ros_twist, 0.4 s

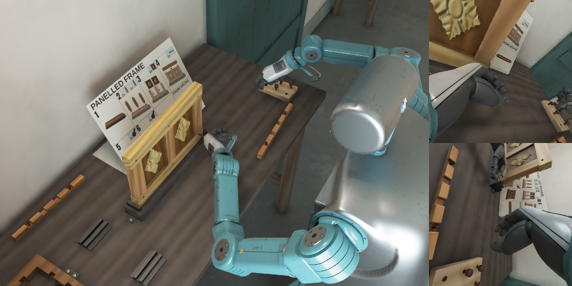R 542 -400 108, 38 -26 -89, 59 81 2, 23, tips 15 28 124, 24 66 125, 6 66 125. L 561 -163 66, 0 -95 -31, -98 -7 20, 2, tips 15 -37 125, 21 -56 125, 4 -53 124. Base. Camera 25 758 1239, 35 -55 -76, -84 -53 0

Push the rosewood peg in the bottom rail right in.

right_twist: {linear: {x: -0.008, y: -0.124, z: 0.006}, angular: {x: 0.38, y: 0.36, z: -0.44}}
right_gripper: {position: 0.024}
right_thumb: {thumb_x: 0.000, thumb_y: 0.000, thumb_z: 0.000}
right_index: {index_x: 0.000, index_y: 0.000, index_z: 0.000}
right_middle: {middle_x: 0.000, middle_y: 0.000, middle_z: 0.000}
left_twist: {linear: {x: 0.019, y: 0.000, z: 0.000}, angular: {x: 0.00, y: 0.00, z: 0.00}}
left_gripper: {position: 0.006}
left_thumb: {thumb_x: 0.000, thumb_y: 0.000, thumb_z: 0.000}
left_index: {index_x: 0.000, index_y: 0.000, index_z: 0.000}
left_middle: {middle_x: 0.000, middle_y: -0.007, middle_z: 0.001}
cmd_vel: {linear: {x: 0.000, y: 0.000}, angular: {z: 0.000}}
